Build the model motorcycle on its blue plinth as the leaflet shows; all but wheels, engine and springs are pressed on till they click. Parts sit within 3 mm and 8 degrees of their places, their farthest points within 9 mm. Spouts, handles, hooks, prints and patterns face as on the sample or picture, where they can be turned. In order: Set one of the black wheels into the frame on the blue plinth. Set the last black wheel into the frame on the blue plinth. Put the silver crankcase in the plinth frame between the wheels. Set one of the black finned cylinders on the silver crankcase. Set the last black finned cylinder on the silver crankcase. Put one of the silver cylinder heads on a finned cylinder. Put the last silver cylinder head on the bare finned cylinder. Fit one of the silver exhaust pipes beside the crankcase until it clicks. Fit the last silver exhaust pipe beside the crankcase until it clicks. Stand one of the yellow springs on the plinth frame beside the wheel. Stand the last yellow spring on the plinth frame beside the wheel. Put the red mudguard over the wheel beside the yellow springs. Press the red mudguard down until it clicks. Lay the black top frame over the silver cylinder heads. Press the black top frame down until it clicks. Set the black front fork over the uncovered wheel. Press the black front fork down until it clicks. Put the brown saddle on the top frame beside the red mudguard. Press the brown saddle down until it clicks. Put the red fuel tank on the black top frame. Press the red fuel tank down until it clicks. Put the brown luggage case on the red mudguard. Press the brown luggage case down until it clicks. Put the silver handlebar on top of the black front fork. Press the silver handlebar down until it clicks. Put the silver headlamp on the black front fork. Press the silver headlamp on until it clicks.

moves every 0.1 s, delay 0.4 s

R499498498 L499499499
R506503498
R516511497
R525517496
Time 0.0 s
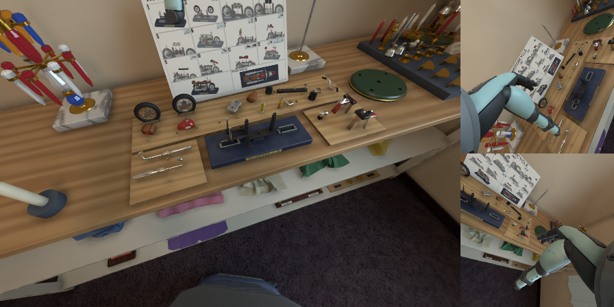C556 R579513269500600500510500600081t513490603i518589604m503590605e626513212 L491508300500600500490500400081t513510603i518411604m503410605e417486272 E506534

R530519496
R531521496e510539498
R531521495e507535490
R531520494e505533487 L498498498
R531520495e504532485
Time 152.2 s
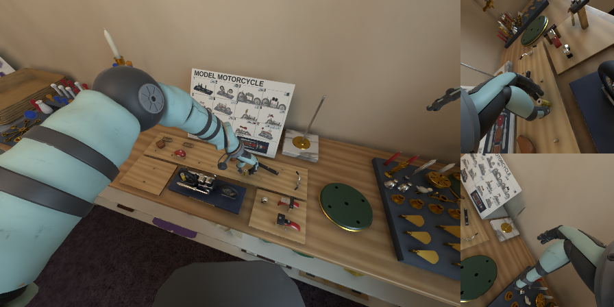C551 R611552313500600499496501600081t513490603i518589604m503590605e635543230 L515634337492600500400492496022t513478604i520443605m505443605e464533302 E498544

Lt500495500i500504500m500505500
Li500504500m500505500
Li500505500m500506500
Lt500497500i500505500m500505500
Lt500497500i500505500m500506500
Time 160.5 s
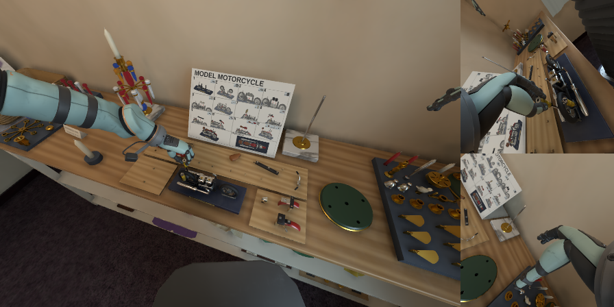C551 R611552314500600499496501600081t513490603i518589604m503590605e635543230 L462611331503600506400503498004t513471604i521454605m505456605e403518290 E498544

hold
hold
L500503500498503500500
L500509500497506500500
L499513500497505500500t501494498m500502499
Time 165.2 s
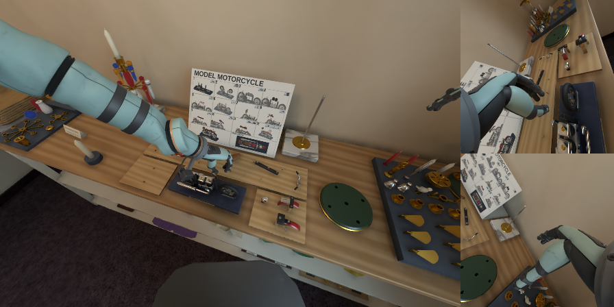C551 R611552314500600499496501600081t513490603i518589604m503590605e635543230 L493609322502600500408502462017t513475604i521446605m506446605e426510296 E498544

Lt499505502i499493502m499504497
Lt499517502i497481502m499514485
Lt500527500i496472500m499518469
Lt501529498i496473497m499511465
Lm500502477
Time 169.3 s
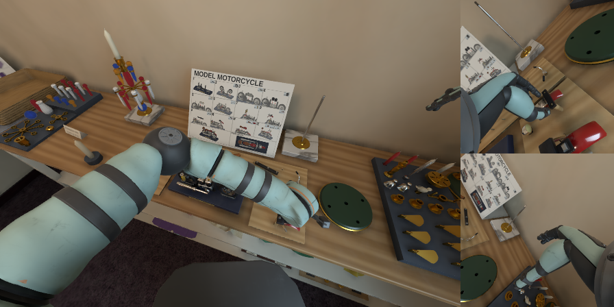C551 R610552314500600499496501600081t513490603i518589604m503590605e635543230 L548631306506600498470500405016t513481604i513441605m505464562e470560299 E498544

hold
hold
L498498499
L498497500
L499498500
hold
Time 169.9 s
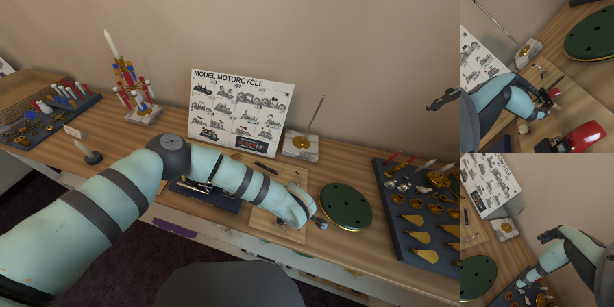C551 R610552314500600499496501600081t513490603i518589604m503590605e635543230 L548632306506600498470500405016t513481604i513441605m505464562e469562299 E498544

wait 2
Lt500495500i500504500
hold
Lt500495500i500504500
Lt500496500i500504500
Lt500496500i500504500
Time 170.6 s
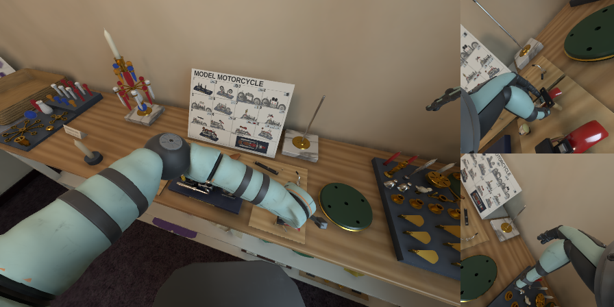C551 R610552314500600499496501600081t513490603i518589604m503590605e635543230 L548632307506600498470500405016t513481604i513441605m505464562e469562299 E498544

Lt500496500i501504500
Lt500496500i501504500
Lt500498499i500502499
Lt500494498i500506498m500500498
Lt501493497i501507497m500500497
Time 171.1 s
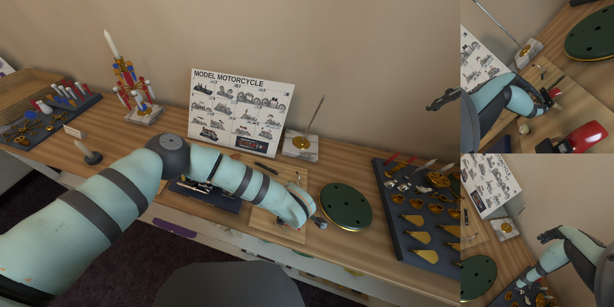C551 R610552314500600499496501600081t513490603i518589604m503590605e635543230 L548632307506600498470500405006t513474604i513447605m505464562e469562299 E498544

Lt500492498i501507498
Lm500500497
hold
Lt501493498i501507498m500500497
hold
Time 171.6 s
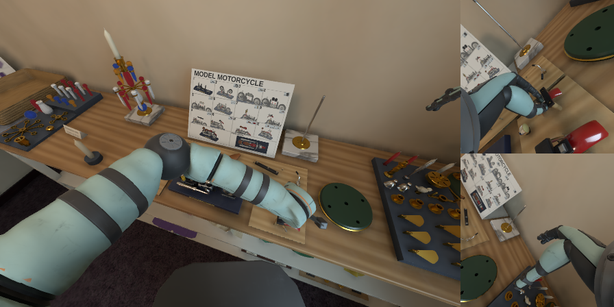C551 R610552314500600499496501600081t513490603i518589604m503590605e635543230 L548632307506600498470500405004t513472604i513449605m505463560e469562299 E498544

L499491499e498502500
L499479499m500500498e494503502
L498471499
L496469499
L489468502m500500498
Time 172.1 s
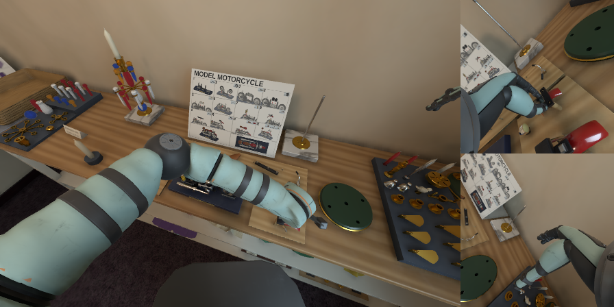C551 R610552314500600499496501600081t513490603i518589604m503590605e635543230 L548632307506600498470500405003t513472604i513448605m505463556e469562299 E498544

L479471504
L468478507
L457486510501500500500
L451491511501500501500
L449493511
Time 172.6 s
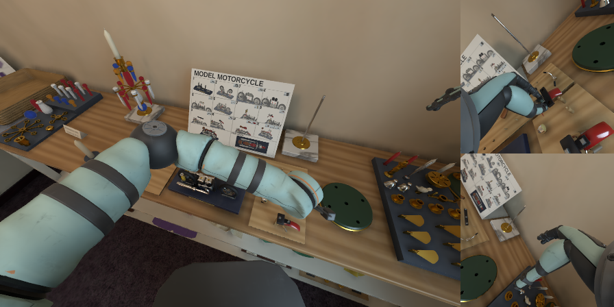C551 R610552314500600499496501600081t513490603i518589604m503590605e635543230 L545617307506600498469500405003t513472604i513448605m505463554e464557302 E498544

L449494511
L449494511
L449494512501500501500
L449494512e451490489
L449494511
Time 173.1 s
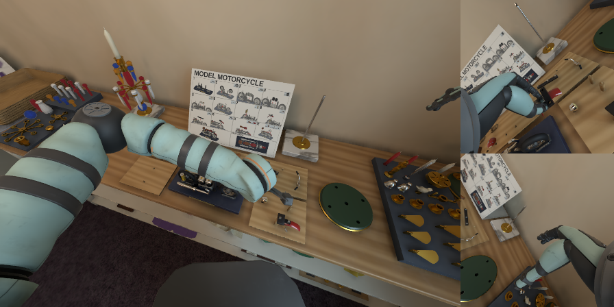C551 R611552314500600499496501600081t513490603i518589604m503590605e635543230 L521610313506600500469502405003t513472604i513448605m505463553e442551306 E498544

L449493511500499501500
L449493512
L450493512
L450494511501500501500
L450495511
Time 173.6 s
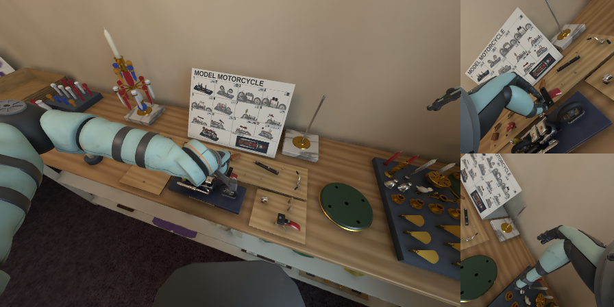C551 R611552314500600499496501600081t513490603i518589604m503590605e635543230 L493607320506600501469502405003t513472604i513448605m505463553e413547301 E498544

L455501510
L464512508e480500479
L476520505e490506489
L488523503
L495518500
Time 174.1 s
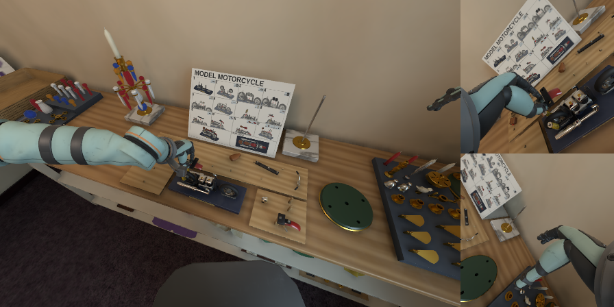C551 R611552314500600499496501600081t513490603i518589604m503590605e635543230 L466605327505600502470503405003t513472604i513448605m505463553e389542285 E498544

L499508499
hold
hold
hold
hold
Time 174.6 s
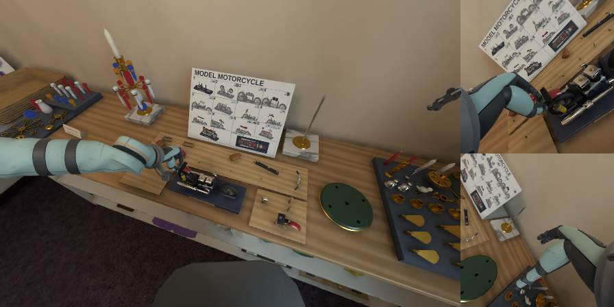C551 R611552314500600499496501600081t513490603i518589604m503590605e635543230 L457615329505600501470503405003t513472604i513448605m505463553e383545278 E498544

L499501500
L499505500500501499500
L500506499
L500504499
L499501499
L499500499
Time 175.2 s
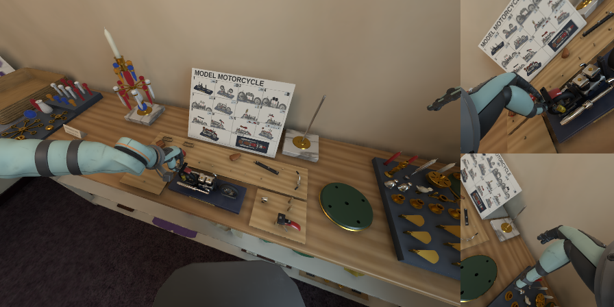C551 R611552314500600499496501600081t513490603i518589604m503590605e635543230 L457615329505600502470503405003t513472604i513448605m505463553e383546279 E498544

hold
hold
Lt501495499i501505499m500499499
Lt500498500i500502500m500499500
Lt500501500i500499500m500501500
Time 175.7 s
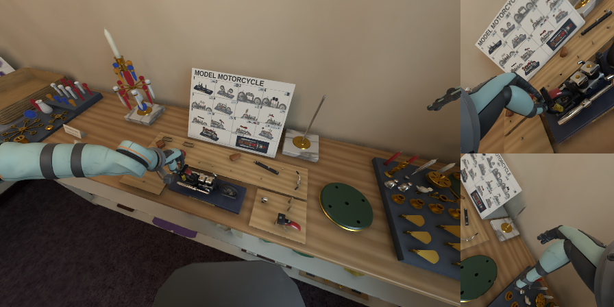C551 R611552314500600499496501600081t513490603i518589604m503590605e635543230 L457618329505600502469503405003t513472604i513448605m505463553e383548279 E498544

Lt500501500m500501501
Lt500502500i500498500
Lt500502500i500498500
Lt500503500i500497500
Lt500503500i500498500m500500502
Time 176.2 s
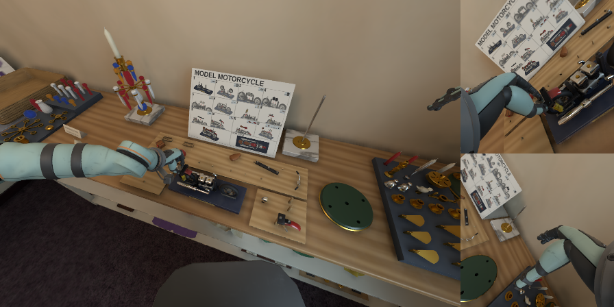C551 R611552314500600499496501600081t513490603i518589604m503590605e635543230 L457618329505600501469503405005t513473605i513447605m505463553e383548279 E498544

Lt500503500m500500505
Li500499500m500500505
Lm500500504
Lm500500504
L499497499
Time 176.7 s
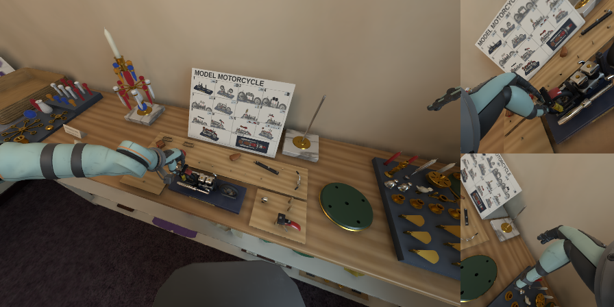C551 R611552314500600499496501600081t513490603i518589604m503590605e635543230 L457618329505600501469503405009t513476605i513444605m506463554e383548279 E498544

L499492499
L499487499m500500501
L500485499
L500486499
L500491499
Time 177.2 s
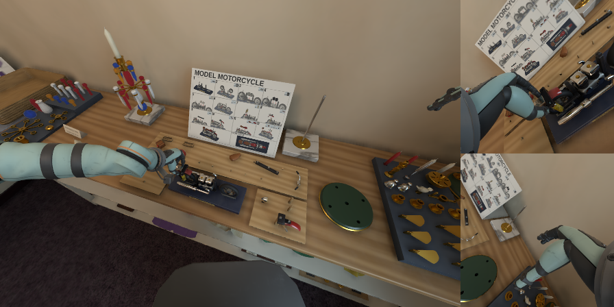C551 R611552314500600499496501600081t513490603i518589604m503590605e635543230 L457618329505600501469503405012t513478604i513443605m506464560e383548279 E498544

hold
L499499499
hold
Lt500497500i500502500
L501499498500500501500t500495500i500505500
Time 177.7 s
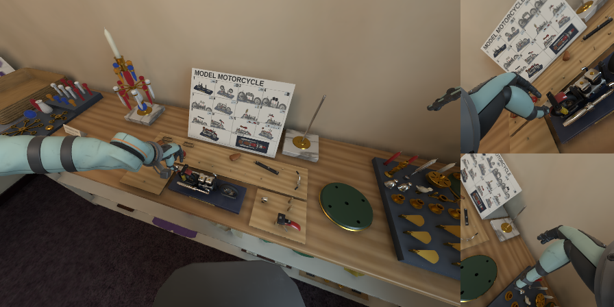C551 R611552314500600499496501600081t513490603i518589604m503590605e635543230 L457612329505600502469503405012t512478604i513443605m506464562e382544278 E498544

L503500498t500495500
L504501498500500502500t500495500i500505500
L503501498499501502500t500496500i500505500
L503500498t500496500i500505500
L503500498500500502500t500495500i501505500
L504500498500500502500t500495500i501506500
L504500498500501501500t500495500i501505500
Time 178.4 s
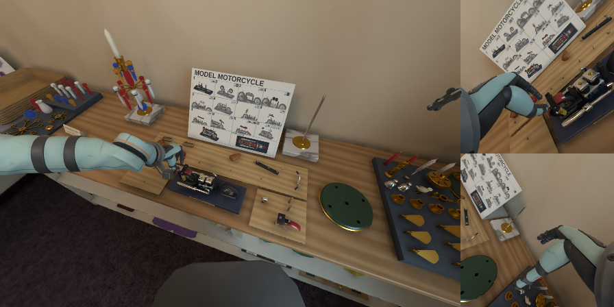C551 R611552314500600499496501600081t513490603i518589604m503590605e635543230 L458612329503600501469502405004t513473605i513448605m506464562e384545280 E498544

L502504498
L500507499t500492498i501509497
L499508499500500500500t502482493i503519492m500500498
L498511498t503476489i505524488m500500497
L497515499
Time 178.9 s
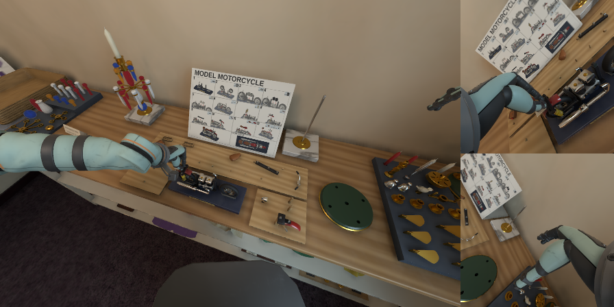C551 R611552314500600499496501600081t513490603i518589604m503590605e635543230 L460613328501600500468500405000t513467605i514454606m506464562e386545282 E498544

L497518500t502484494i503515494m500500497
L497519500t501492498i501506498
Lt501496499i500502499m500499499
Lt501498500i500501500m500500502
hold
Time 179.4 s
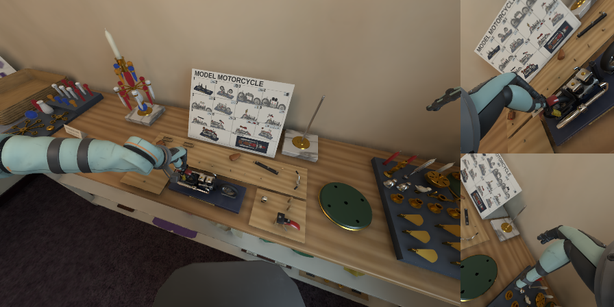C551 R611552314500600500496500600081t513490603i518589604m503590605e635543231 L460615329501600501467501405000t512465605i514458605m506464560e386547283 E498544

L496517500t502490497i502509497m500500502
L493511501499499499500t502486495i502513495m500499500
L491502502499499498500e496497495
L490494502500499497500t499490497i499509497m500500498e495492493
L491489502501499497500t499494498i496505498m500500499
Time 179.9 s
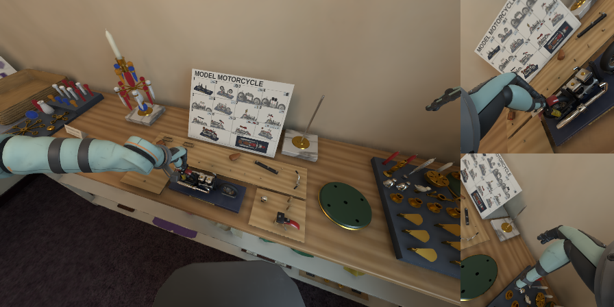C551 R611552314500600500496500600081t513490603i518589604m503590605e635543232 L460615330501600501467502405000t512464605i514458605m506464559e385547284 E498544

L495489499t501498499i496501499m500500501
Lt503486495i501513495m500500501
Lt504481492i503518492m500500499
Lt504480491i504520491m500500497
L499499500t504488496i502511496
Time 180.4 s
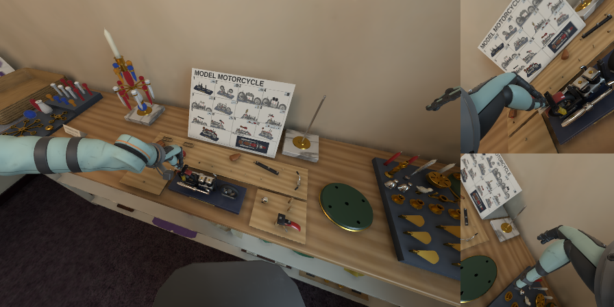C551 R611552314500600499496501600081t513490603i518589604m503590605e635543230 L458614329504600501469502405000t511464605i517458605m506463558e383544279 E498544

Lt504498500i500502500m500500499
Lt504501500i500498501m500500502
L502500498500500501500i500498501m500500504
L507502497499501503500m500500504
L508505497499501504500t502495498i501503499
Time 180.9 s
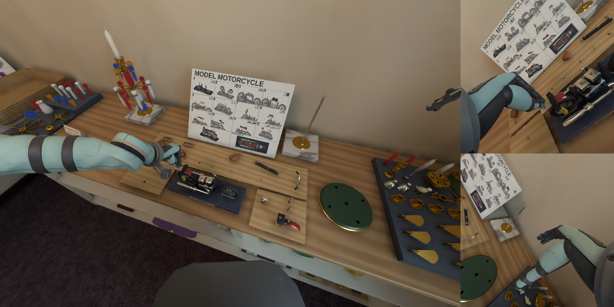C551 R611552314500600499496501600081t513490603i518589604m503590605e635543230 L457612329505600501469503405000t508463604i515460605m506463557e383544279 E498544

L506506498t502494498i501505498m500500499
L503507498500500501500m500500498
L500506499m500500498
L499506499m500500498
L499508499t503486495i501513495
